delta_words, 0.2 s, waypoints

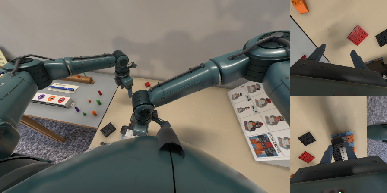R -7 465 191, 0 100 0, -22 0 -98, 39. L -112 470 437, 0 100 -1, 62 -1 -79, 81. Base. Head 10 50. Camera 556, 0 77 64, 100 0 0

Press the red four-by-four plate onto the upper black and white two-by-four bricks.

R right 34 up 24 away 5 cw 3 L right 51 down 16 near 20 tipaway 1 cw 16 B500500500
